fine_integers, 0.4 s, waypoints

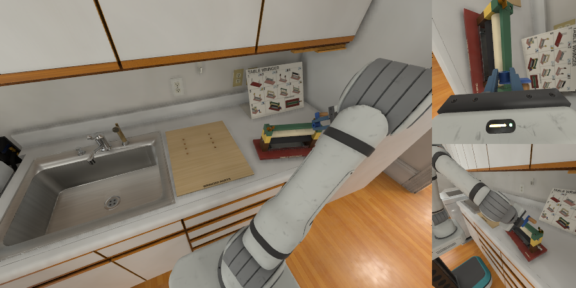R 377 -503 202, 70 15 -70, 71 -17 68, 23. Base. Camera 0 119 649, 67 -27 -69, -38 -93 0
37724,-50260,20217,19296,17213,9502,2302,0,0,0

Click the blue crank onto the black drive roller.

35160,-59701,16543,18931,16579,9745,0,2,-1,0
